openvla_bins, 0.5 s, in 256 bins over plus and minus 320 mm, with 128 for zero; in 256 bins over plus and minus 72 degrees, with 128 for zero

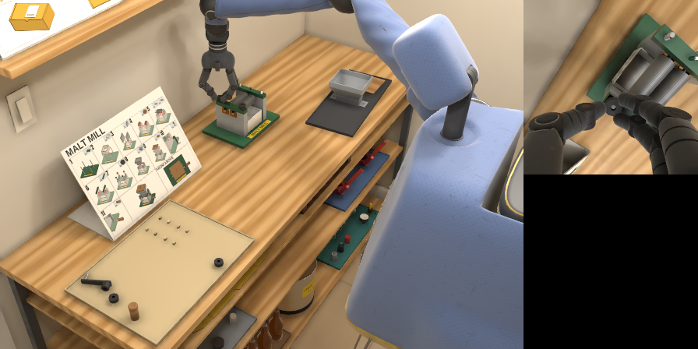R -147 -275 2179, -1 78 63, 100 1 1, 12, tips 0 -18 175, 15 19 177, -15 15 176. Base. Camera 1297, 1 -78 -63

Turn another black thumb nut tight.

128 127 129 126 199 185 0 128 128 128 128 128 128 128 128 128 128 128 128
